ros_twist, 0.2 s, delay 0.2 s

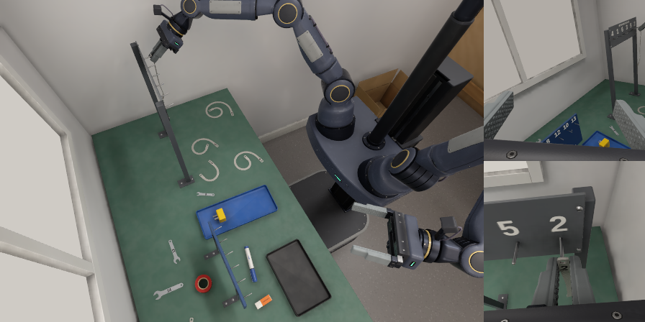R 645 -560 464, 78 -2 -63, -3 -100 0, 12. L 420 280 529, 71 -70 -7, -68 -67 -30, 110. Base. Camera 735 328 1144, -23 -45 -86, -89 45 0

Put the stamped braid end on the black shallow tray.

right_twist: {linear: {x: -0.064, y: 0.124, z: -0.017}, angular: {x: 0.02, y: 0.03, z: 0.13}}
right_gripper: {position: 0.000}
left_twist: {linear: {x: 0.000, y: 0.000, z: 0.000}, angular: {x: 0.00, y: 0.00, z: 0.00}}
left_gripper: {position: 0.110}
cmd_vel: {linear: {x: 0.000, y: 0.000}, angular: {z: 0.00}}
